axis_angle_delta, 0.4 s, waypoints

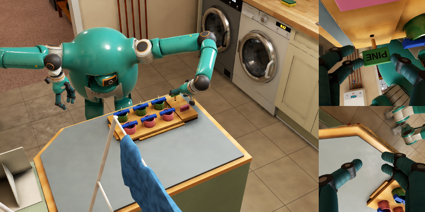R 379 -154 149, -6 6 -100, -86 50 9, 31, tips 0 -25 146, 12 24 147, -12 23 147. L 300 382 94, -65 -33 -68, 26 -94 21, 52, tips 0 40 146, 12 -37 146, -12 -20 146. Base. Camera 1677 144 1120, -78 8 -62, 12 99 -2

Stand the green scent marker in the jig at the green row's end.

right position: 0.0 0.0 0.0; gripper: 3.2; thumb: 0.0 -0.1 0.0; index: 0.0 0.0 0.0; middle: 0.0 0.0 0.0
left position: 0.0 0.1 -0.9; rotation: -0.80 -0.32 0.50 0.5; gripper: 3.7; thumb: 0.0 -0.3 0.0; index: 0.0 0.1 0.0; middle: 0.0 0.6 -0.1
base: 0.0 0.0 0.0
